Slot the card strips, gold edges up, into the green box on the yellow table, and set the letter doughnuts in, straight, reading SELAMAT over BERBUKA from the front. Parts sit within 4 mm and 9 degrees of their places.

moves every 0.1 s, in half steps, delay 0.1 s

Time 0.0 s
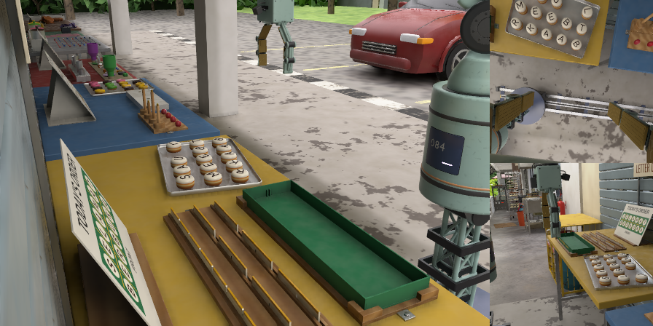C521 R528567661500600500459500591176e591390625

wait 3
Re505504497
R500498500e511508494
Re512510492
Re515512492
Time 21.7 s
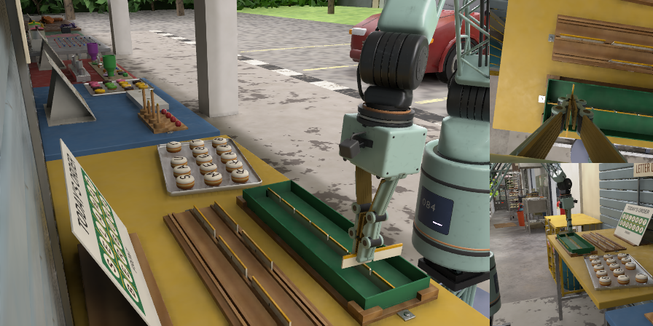C521 R553610433494600498459500591001e611443503

hold
hold
R500508500498498499500
R500514500
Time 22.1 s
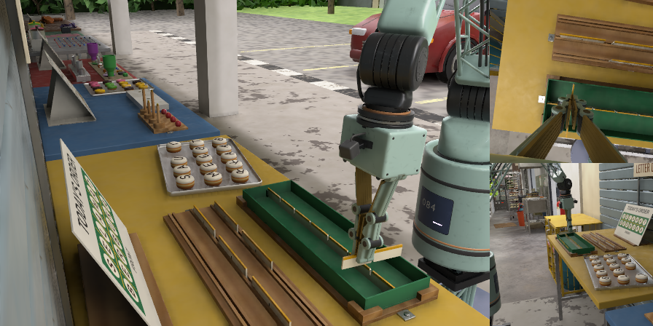C521 R553610433494600497459500591001e610444502

R500514500
R502510501500500497500
R500510500502500494500
R498510499504500493500
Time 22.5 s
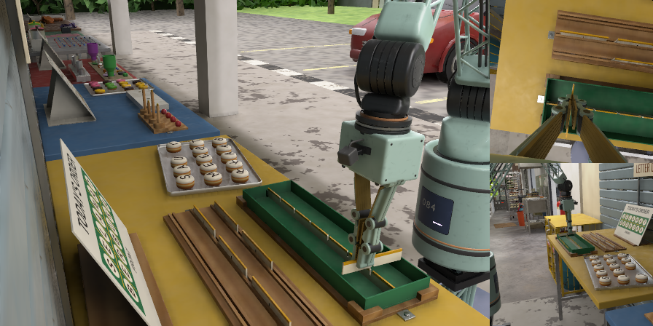C521 R553613433495600497458501591001e609445501

R498512499504500493500
R497512500502500494500
R497520500
R498524499
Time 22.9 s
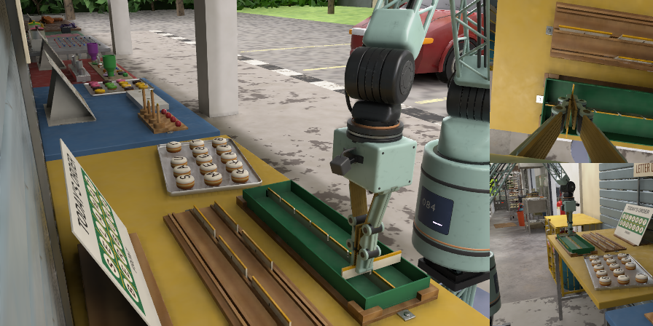C521 R553616433500600500458500591001e606448499

R498524499499500502500
R502520501
R502514501
R500508500
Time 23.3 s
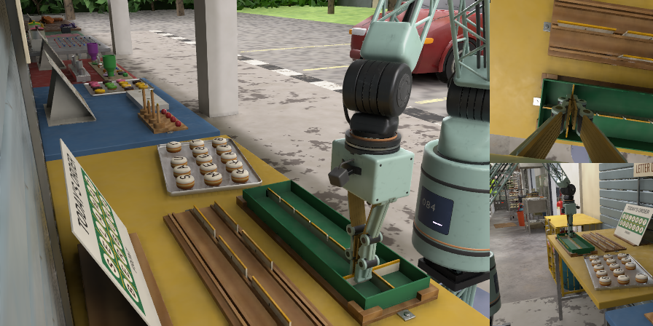C521 R553621433500600500458501591001e604450497

hold
hold
R500504500500500500514
hold
hold
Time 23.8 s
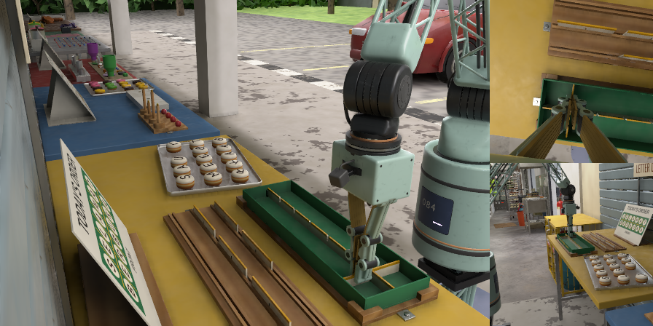C521 R553621433500600499458501591001e604450497

hold
hold
hold
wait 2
R500486500
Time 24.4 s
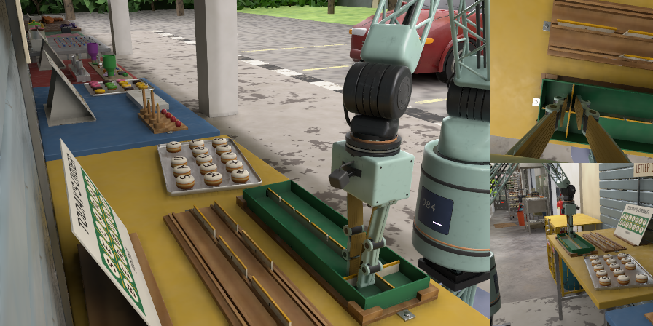C521 R553621433500600499458501591020e604451497

R500472500
R498456499500502500500
R494450498500506500500
R484456497501516498500
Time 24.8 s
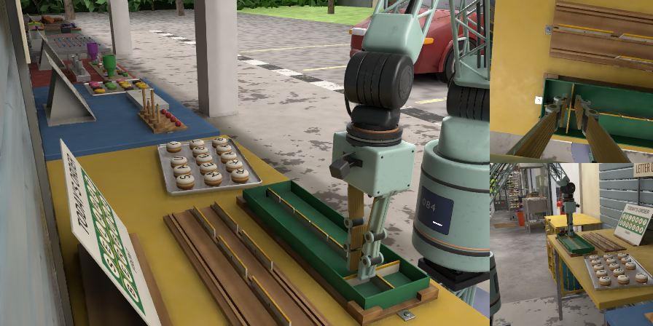C521 R553616433500600499459501591020e605448499

R474472493501524498500
R467490490501532498500
R464496490500536500500
R460502489500538500500
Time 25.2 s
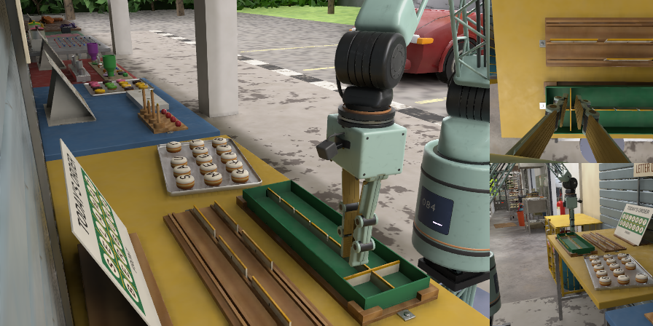C521 R548609431500600500475500597020e605447501

R460502491500538500500
R461500490499538502500
R461500490500538503500
R461500490500538503500
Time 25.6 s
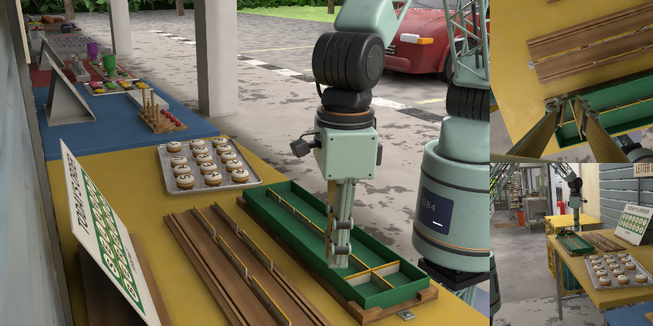C521 R539609429501600500504500600020e600451499

R461502490499538502500
R463500491499538502500
R463502491499538502500
R461500490499538502500
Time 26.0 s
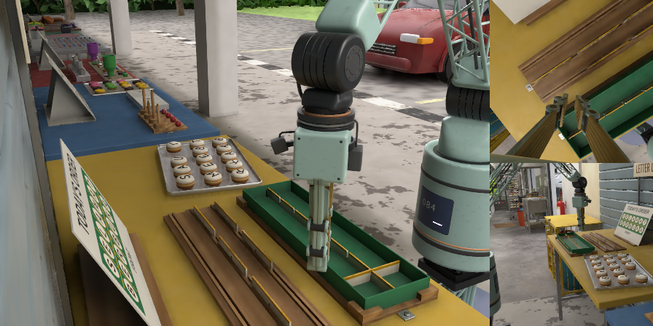C521 R531609427500600500533500594020e595455498

R461498490499538502500
R461502490502538501500
R461506490500538503500
R461510490499538502500
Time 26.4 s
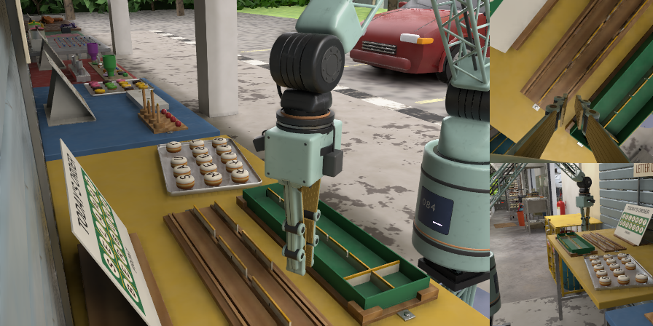C521 R522609425500600500559500581020e590459496

R463510491499538502500
R461514487499538502500
R462514488499536502500
R467514492499532502500
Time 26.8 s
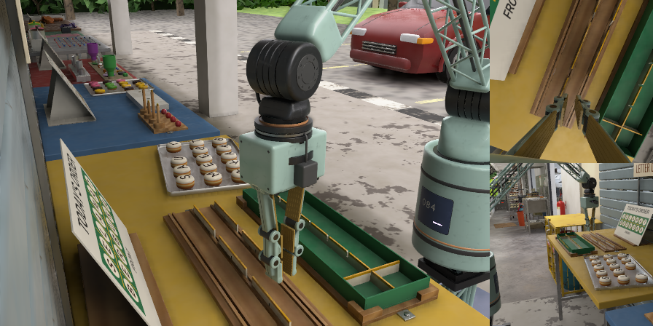C521 R514611423500600500580500560020e585465494

R473512495500526503500
R484506497500516503500
R493506496499508502500
hold
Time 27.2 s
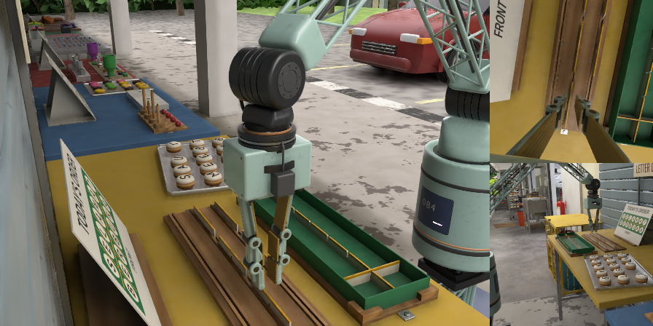C521 R508613421500600501590499543020e581470492

hold
hold
R499510502
R497522503
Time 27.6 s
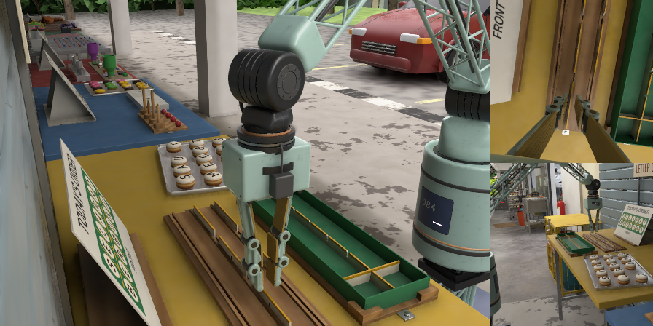C521 R508614421500600500591500542020e581470492

R496528502500502500500
R497524500
R498518499
R500514500
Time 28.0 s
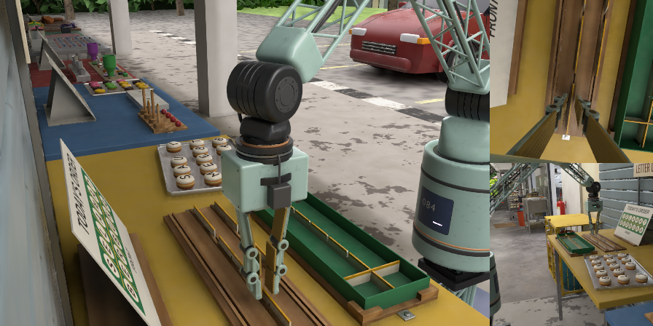C521 R507619421500600500591500541020e579472491

hold
R500504500
hold
R500500500500500500480
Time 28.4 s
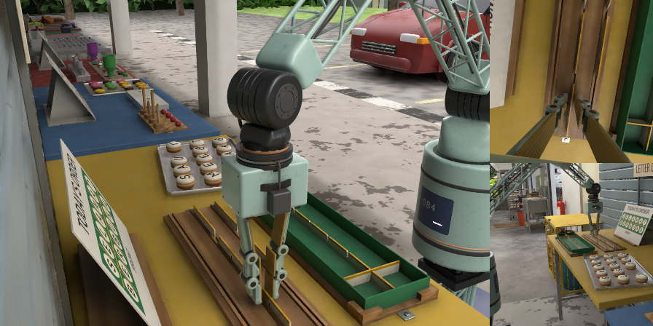C521 R507621421500600500591500541020e579473491

hold
hold
hold
hold
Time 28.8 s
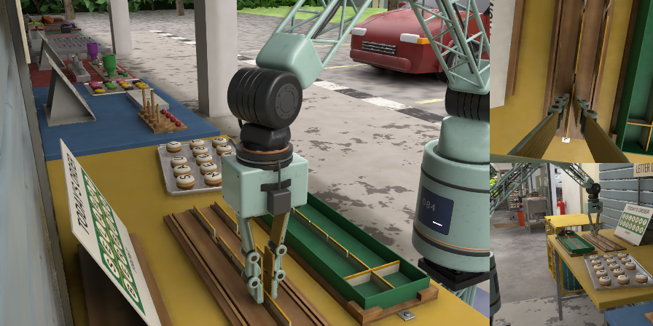C521 R507621421500600500591500541007e579473491

hold
hold
hold
R500486500
R500468500
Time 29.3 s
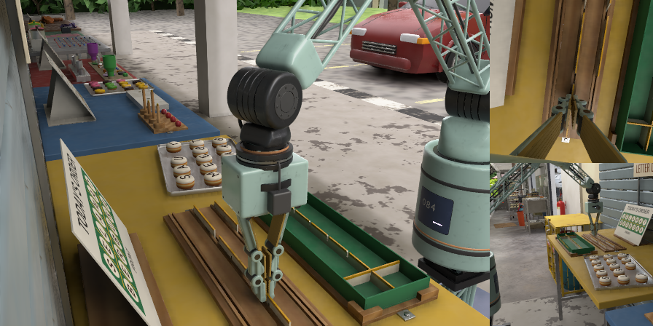C521 R507621421500600500591500541001e579473491

R503450500500498500500
R506444502500494500500
R513452509502484501500
R521470516503476500500
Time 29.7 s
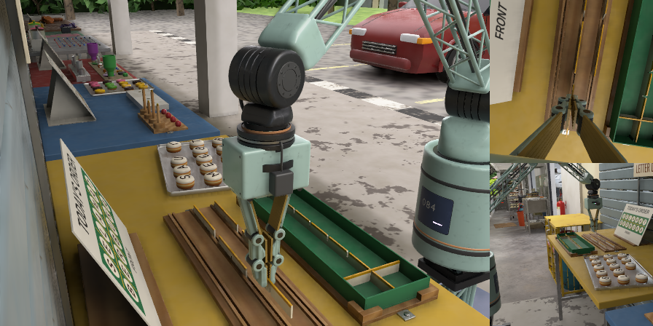C521 R508611422499600500590501543001e582468493

R527486521503468500500
R531496525503464500500
R533498523503462500500
R533498523503462500500
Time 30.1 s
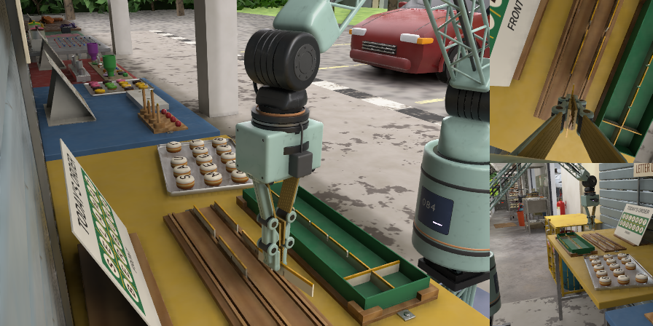C521 R513607426498600500578501563001e587461497

R533500523503462500500
R533498523503462500500
R533500523503462500500
R533500523503462500500
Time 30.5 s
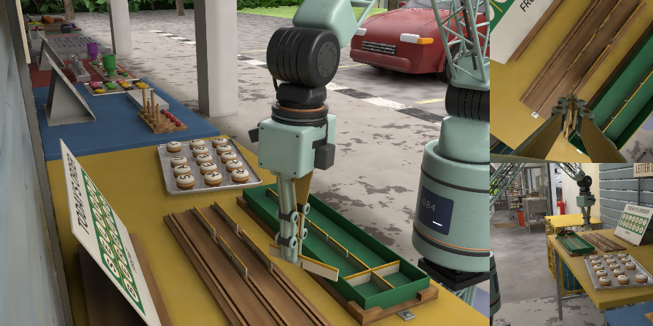C521 R520607431497600501556501583001e591456500

R534498525503462500500
R533500523500462500500
R533500523500462500500
R533500523503464500500
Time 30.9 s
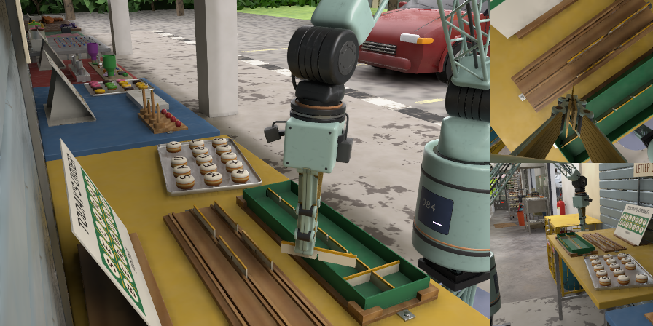C521 R528607436495600500529501596001e596450503

R534500525503464500500
R534498525503462500500
R533500523500462500500
R533500523500462500500
